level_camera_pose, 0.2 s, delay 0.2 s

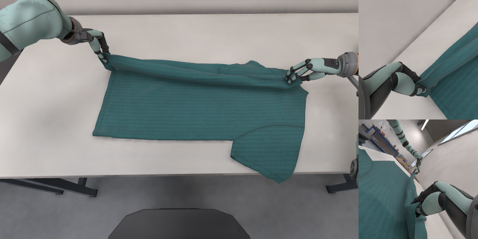R 344 402 368, -50 86 12, -83 -52 19, 0, tips 9 34 104, 18 38 104, 3 42 107. L -236 384 449, 16 98 -9, -18 -6 -98, 0, tips 13 -30 106, 18 -42 105, 4 -39 105. Base. Head 0 47. Camera 1260, 0 87 49, 100 0 0
R586601342450586512417448519000t500500500i500500500m500500500 L441596362516598491482494402000t500500500i500500500m500500500 B500500500 E500500

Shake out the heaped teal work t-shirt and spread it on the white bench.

R586603339451587510415450518000t508529485i497483490m502486492 L441598359516598489482492402000t504466483i496522488m500510494
